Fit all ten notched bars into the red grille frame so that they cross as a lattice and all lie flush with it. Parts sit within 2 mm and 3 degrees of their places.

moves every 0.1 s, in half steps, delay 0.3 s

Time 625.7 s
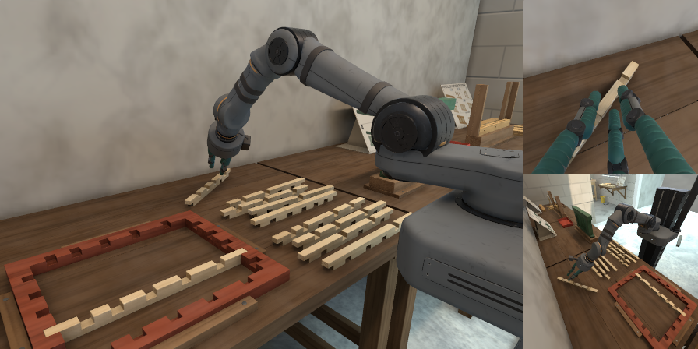C518 R466582523479568570551447568031e517496440

R494510495499498502500
R488522492499496502500
R491528495
R496526499
R500520500
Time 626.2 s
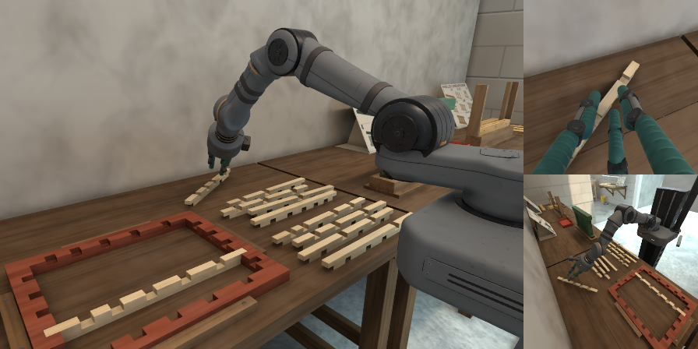C518 R466583523478568569550447568031e517496440

R500514500
R500510500
R500508500500500500497
hold
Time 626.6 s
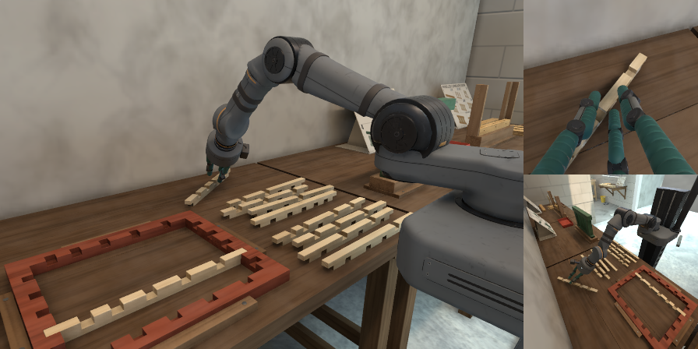C518 R464588522477569569550447569031e515500440

R500502500
R500504500
hold
hold
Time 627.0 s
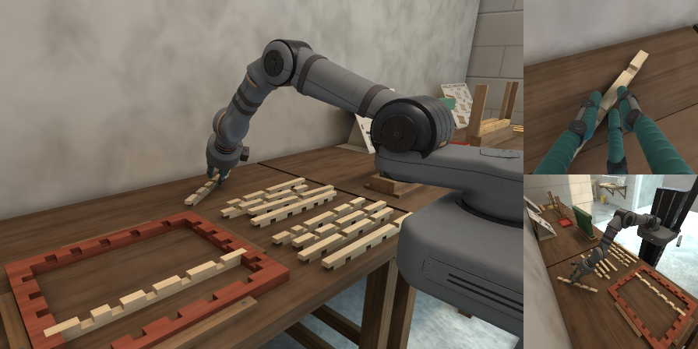C518 R464590522477569569550447569028e515501440

hold
R500500500500500500494
hold
hold
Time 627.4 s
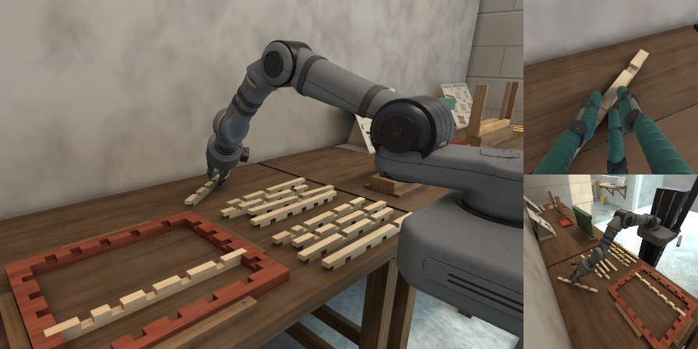C518 R464590522477569569550447569028e515502441

hold
hold
hold
R500490500500500500487
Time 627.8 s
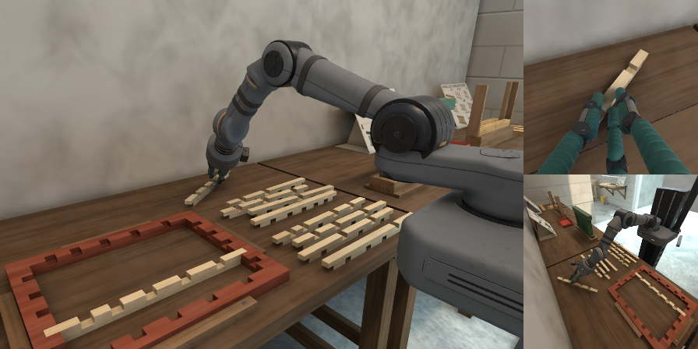C518 R464590522477569569550447569022e515502441

R500478500
R500462500
R503454500
R508458499500504497500
R517468499500508494500
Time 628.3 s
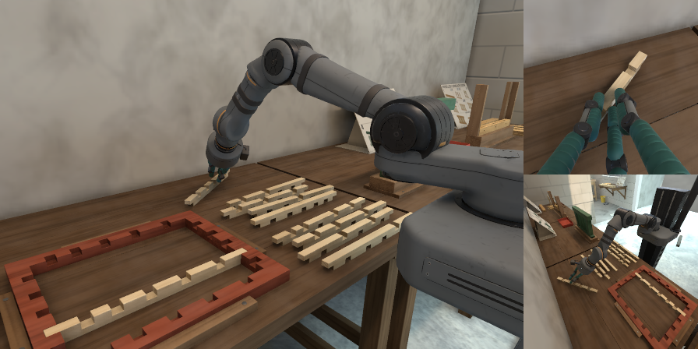C518 R464588522477568569550447569016e515500440

R534476494499516492500
R552480492498526487500
R571486487494534482500
R585494486491542477500
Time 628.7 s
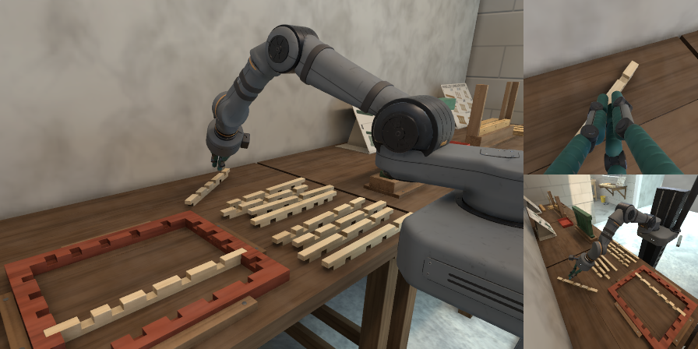C518 R466579522480569570551446568008e517494439

R594506485487546476500
R592516484484544479500
R581526488486538483500
R566532490488530487500
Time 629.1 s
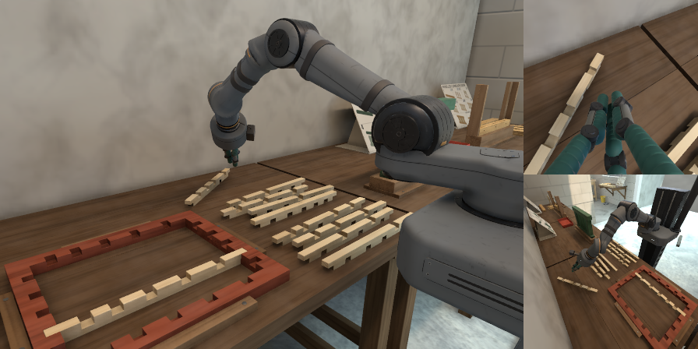C518 R481576520505572569559442557007e516493436

R545540494491522492500
R528542498495514496500
R514532499
R504518501
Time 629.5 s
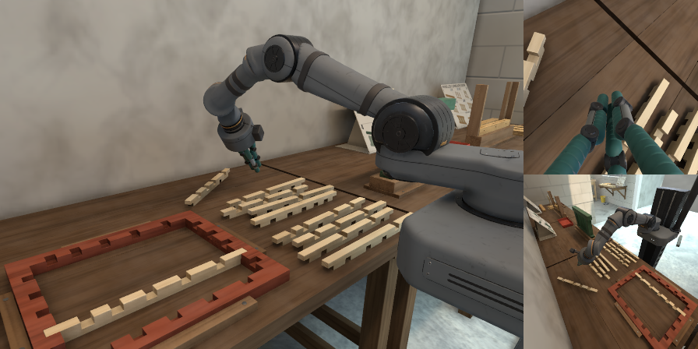C518 R497581517531577556565440546007e515500440

R500508500
hold
hold
hold
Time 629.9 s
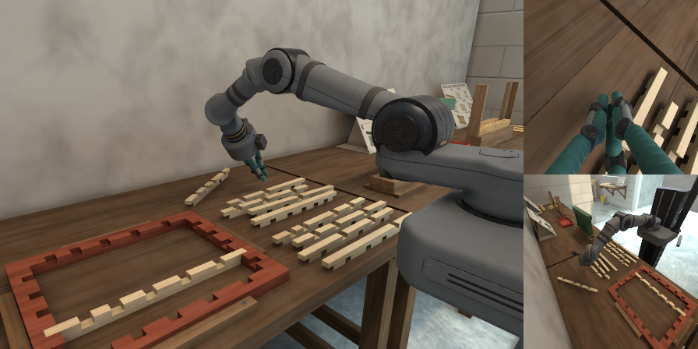C518 R501588517536577552567440543007e514505443

R500502500498500499500
R500506500
R499510502
R500510500
R500512500
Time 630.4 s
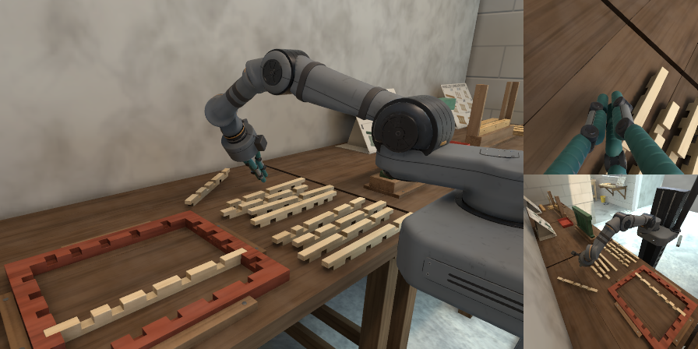C518 R501588517536578552567440543008e514506443

R498512499
R498508499
R500504500
hold
